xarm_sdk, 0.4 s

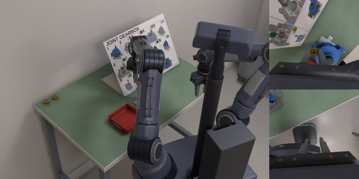R 298 -194 132, 0 1 -100, 3 -100 -1, 35. L 512 31 111, 0 0 -100, -67 -74 0, 25. Base. Camera -775 595 1282, 69 -29 -66, -39 -92 0
right.set_servo_cartesian([297.7, -193.7, 131.8, -179.7, 0.1, 1.7])
right.set_gripper_position(273)
left.set_servo_cartesian([511.8, 31.3, 111.1, -179.9, 0.0, -42.3])
left.set_gripper_position(196)
base.move(0.0, 0.0, 0.0)

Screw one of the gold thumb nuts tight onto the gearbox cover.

right.set_servo_cartesian([297.7, -193.8, 131.8, -179.7, 0.1, 1.7])
left.set_servo_cartesian([511.8, 30.9, 111.6, -180.0, 0.0, -93.9])
left.set_gripper_position(2)
